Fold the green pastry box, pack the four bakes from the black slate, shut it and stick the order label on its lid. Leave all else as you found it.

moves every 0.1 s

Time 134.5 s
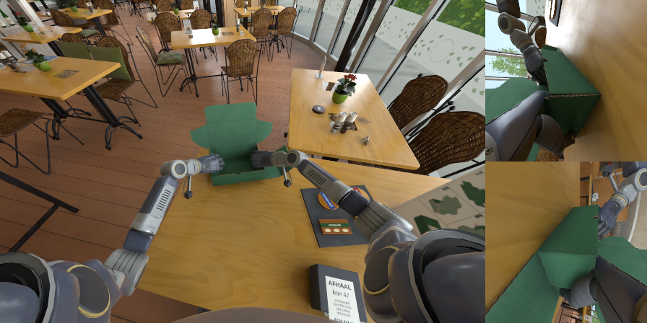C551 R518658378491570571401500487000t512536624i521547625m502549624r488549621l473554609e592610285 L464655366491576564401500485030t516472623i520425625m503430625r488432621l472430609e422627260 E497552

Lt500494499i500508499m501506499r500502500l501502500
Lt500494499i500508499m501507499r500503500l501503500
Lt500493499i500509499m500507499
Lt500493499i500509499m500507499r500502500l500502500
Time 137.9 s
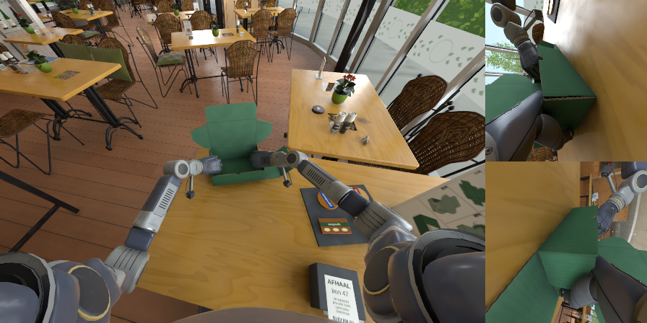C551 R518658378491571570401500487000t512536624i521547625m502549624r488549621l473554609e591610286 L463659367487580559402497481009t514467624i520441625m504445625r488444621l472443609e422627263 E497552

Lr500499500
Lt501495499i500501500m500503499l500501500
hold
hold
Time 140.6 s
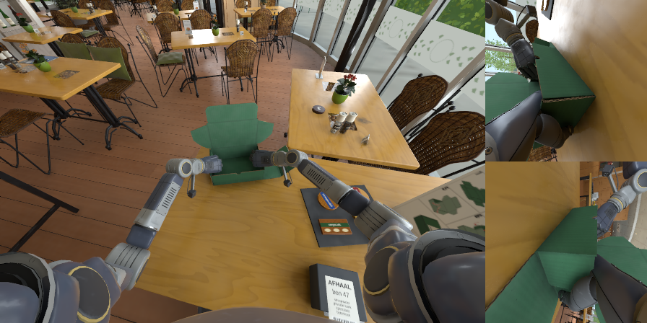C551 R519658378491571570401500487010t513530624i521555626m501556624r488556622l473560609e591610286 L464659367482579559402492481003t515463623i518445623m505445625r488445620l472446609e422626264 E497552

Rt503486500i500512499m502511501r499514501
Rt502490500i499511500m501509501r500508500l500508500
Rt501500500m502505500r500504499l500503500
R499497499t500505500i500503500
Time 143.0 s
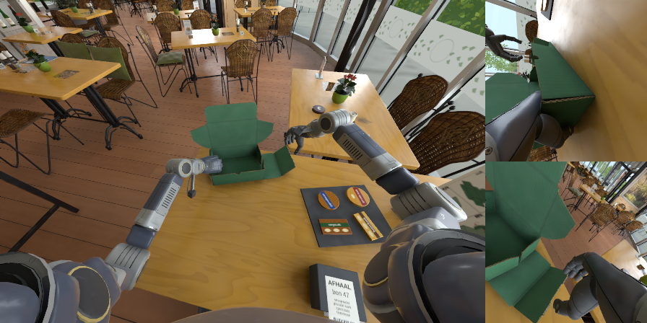C551 R557633377493600493469504595052t515513624i521580625m504580625r487580621l473583609e605590289 L464659367483579559402492482003t515463623i518445623m505445625r488445620l472447609e422627263 E497552

R526520507496522508500
R522527505497514507500
R517534502498506507500
R513535500499502506500
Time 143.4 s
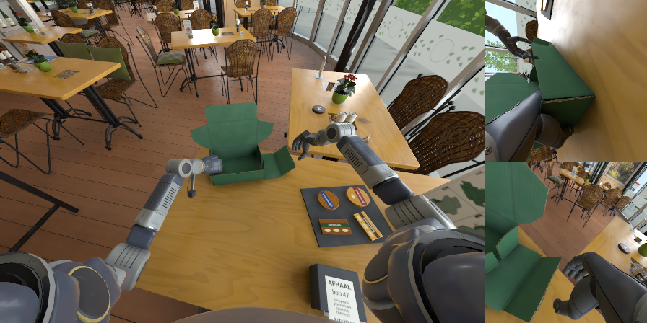C551 R566646379480597491486506599052t515513624i521580625m504580625r487580621l473583609e604597284 L464659367483579559402492482003t515463623i518445623m505445625r488445620l472447609e422626263 E497552

R509528499499500505500e496511494
R505518500500500503500e498505497
R502508500
R499502500500500500500
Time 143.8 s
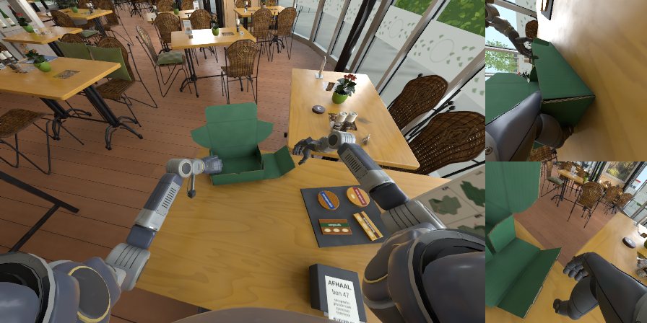C551 R568653379476597490486506599052t515513624i521580625m504580625r487580621l473583609e603601282 L464659367483579559402492482003t515463623i518445623m505445625r488445620l472447609e422627263 E497552

hold
R499499500
hold
R499501500
R494508499502500503500
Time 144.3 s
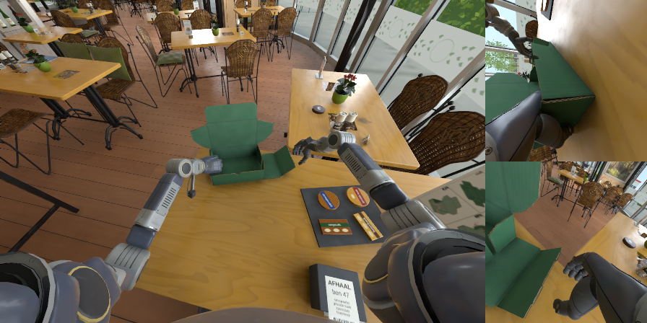C551 R568653379476597490486506599052t515513624i521580625m504580625r487580621l473583609e603601282 L464659367483579559402492482003t515463623i518445623m505445625r488445620l472447609e422626263 E497552

R487516497504500505500
R479516496505500501500
R472511496504499496500
R469506495502499490500
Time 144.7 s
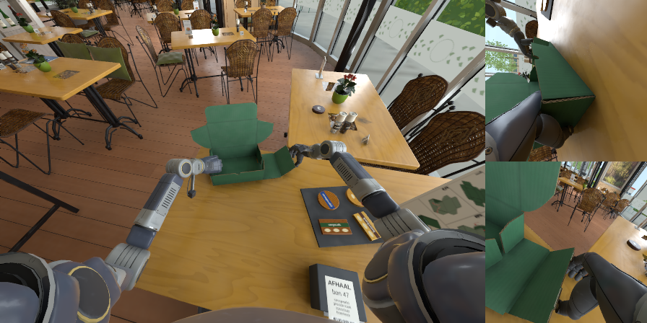C551 R559659377475597496485500599052t515513624i521580625m504580625r487580621l473583609e599607279 L464659367483579559402492482003t515463623i518445623m505445625r488445620l472447609e422626263 E497552

R468503495502500487500
R471501496502500489500e494499510
R477499497501500492500e495498509
R485492498e497497507
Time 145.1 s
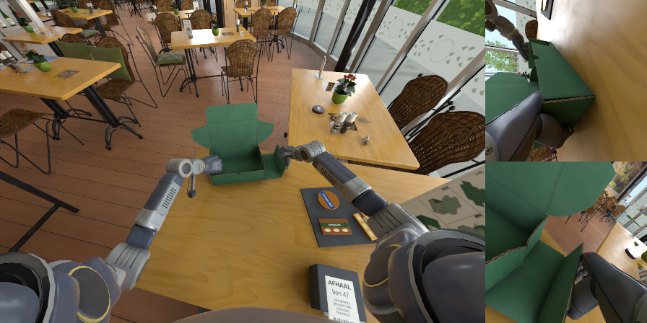C551 R548660376490600499485500599052t515513624i521580625m504580625r487580621l473583609e597607283 L464659367482579559402492482003t515463623i518445623m505445625r488445620l472447609e422626263 E497552

R490484498e501496505
R490478499500499500500e503493506
R487475498500496500500
R485474498500487500500
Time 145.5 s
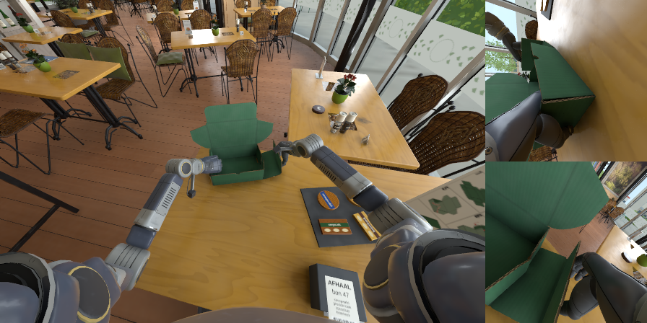C551 R545651375492600499484500599052t515513624i519580625m504580625r487580621l473583609e598604285 L463659367483579559402492482003t515463623i518445623m505445625r488445620l472447609e422627263 E497552

R483475498499477500500
R483478497499470500500
R483481497499465500500i503499501 L501513498
R482483498500464498500i503499501
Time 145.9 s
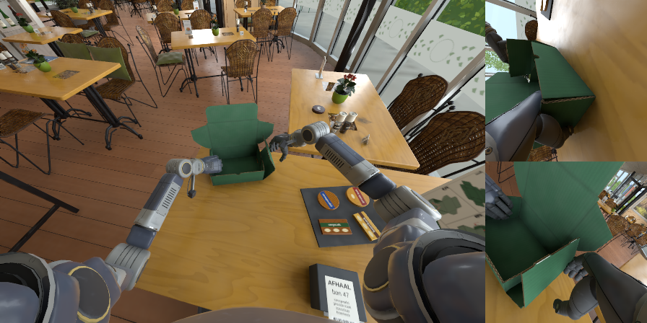C551 R539641374494600495445501584052t515513624i520580625m504580625r487580621l473583609e599596291 L464659367482579559402492482003t515463623i518445623m505445625r488445620l472447609e422626263 E497552

R479485498502465495500e491482523
R476486497503467492500i502500500e488480525
R475488497505468490500i501501500e484483524
R478494498508468494500i501502500e485492516
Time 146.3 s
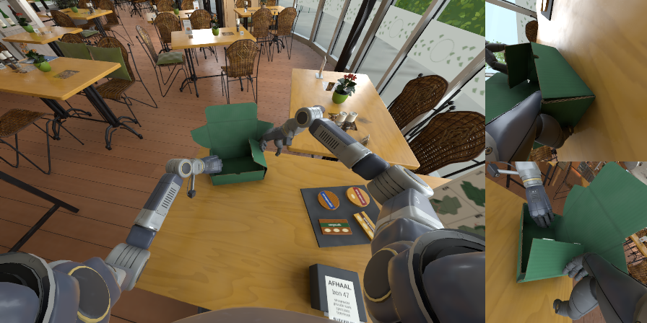C551 R531635373505600498414505551051t515513624i522578626m504580625r487580621l473583609e594588301 L464659367483579559402492482003t515463623i518445623m505445625r488445620l472447609e422626263 E497552

R482500499510468501500i500503500e489503507
R486507501513469507500e492513499
R488512503515472511500i500504500
R491517503516479517500i499504500
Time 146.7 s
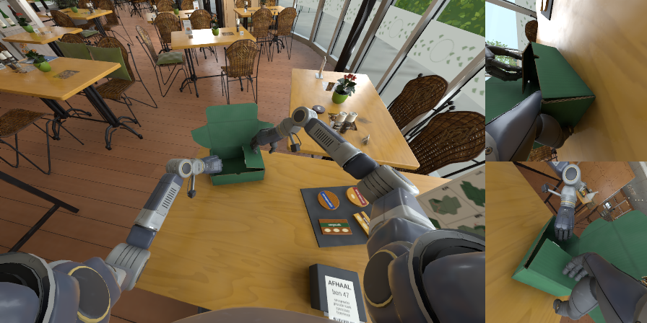C551 R522636374494598521400494501052t515513624i522579626m504580625r487580621l473583609e590593302 L464659367482579559402492482003t515463623i518446623m505445625r488445620l472447609e422627263 E497552

R493520502517487521500i499504500
R492520500516495516500
R490517498515501508500
R489515496515503497500
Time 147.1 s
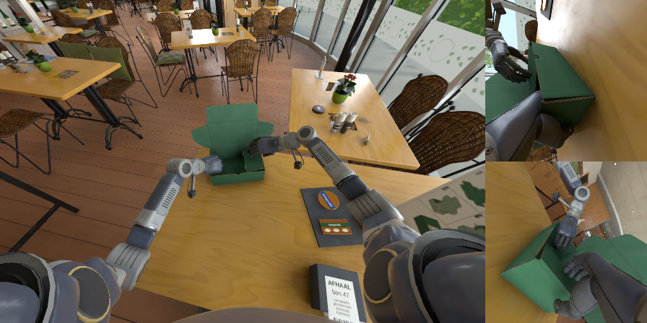C551 R517644375469586541405473485054t515513624i521583625m504580625r487580621l473583609e587608291 L464659367482579559402492482003t515463623i518445623m505445625r488445620l472447609e422627263 E497552

R490516496516503488500i500499500
R492516497516502485500i500498500e504504491
R495515498514502484500
R497510499509501490500i500497500
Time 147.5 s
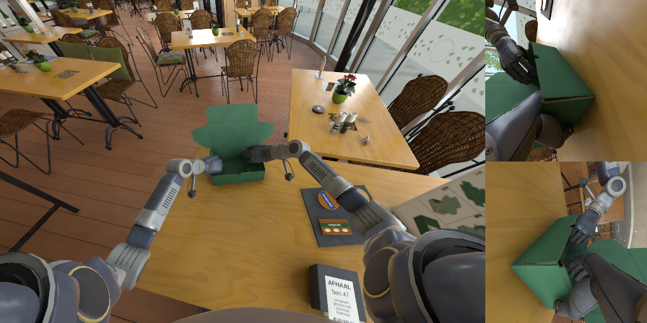C551 R515650374488578561401497485054t515513624i521582625m504580625r487580621l473583609e589611286 L464659367482579559402492482003t515463623i518445623m505445625r488445620l472447609e422627263 E497552

hold
R499501500500500499500
Rt500502500
Ri501498500
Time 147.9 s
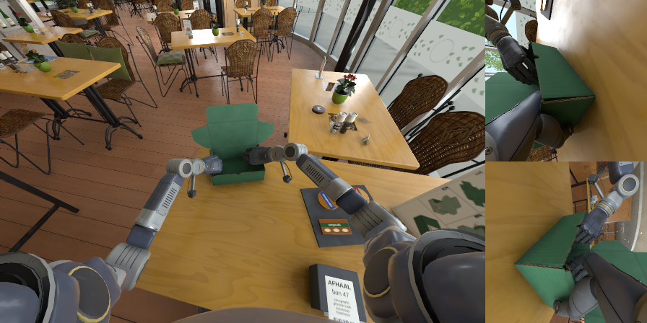C551 R515651374491577564401500485054t515512624i521581625m504580625r487580621l473583609e589611286 L464659367482579559402492482003t515463623i518445623m505445625r488445620l472447609e422626263 E497552

R500501500t500501500i501499500m500497500r500497500l500498500
R502502500500501500500m500495500r500495500l500496500
R503504499i500501500r500495500
R504504500500501499500m500496500r500495500l500496500
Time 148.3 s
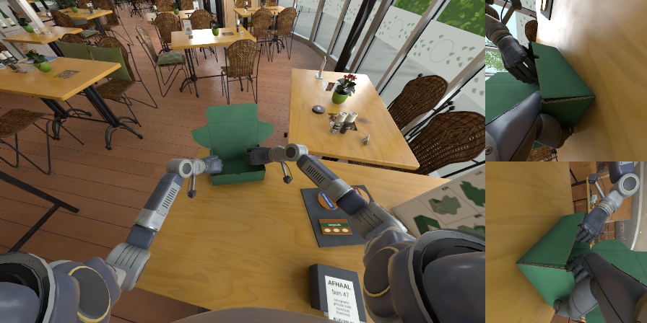C551 R516651374491577564401500486051t515512624i521580625m504577625r487577622l473580609e589611285 L464659367482579559402492482003t515463623i518445623m505445625r488445620l472447609e422627263 E497552

R505504501500500498500m500496500r500495500l500496500
R505503501501500497500m500496500r500495500l500496500
R504503501m500496500r500495500l500496500
R504502501t501508500i500496500m500499500r500501500l500499500
